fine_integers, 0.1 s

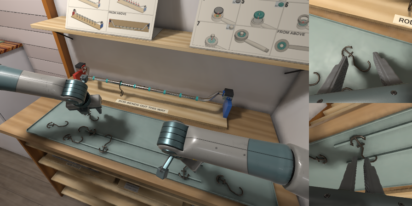R 564 -248 51, 39 -23 -89, 51 86 0, 16. L 695 239 49, 49 24 -84, 44 -90 0, 60. Base. Camera 196 -205 599, 75 20 -63, 28 -96 3
56393,-24764,5147,7129,25839,-1702,1621,69545,23860,4862,-28190,-6496,-8363,6013,0,0,0

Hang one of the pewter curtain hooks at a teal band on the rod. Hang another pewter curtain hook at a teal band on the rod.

56378,-24709,4750,7129,25840,-1698,1621,69541,23870,4416,-28189,-6493,-8369,6013,4,10,-1
